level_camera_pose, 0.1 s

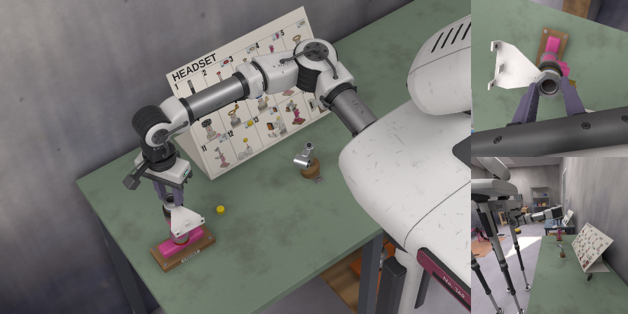R -249 1199 960, 0 100 0, -89 0 46, 33. Base. Camera 1398, -7 75 66, 100 9 0
R438800490500600500411500546033 B500500500

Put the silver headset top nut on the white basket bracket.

R438800490500600500444500583000
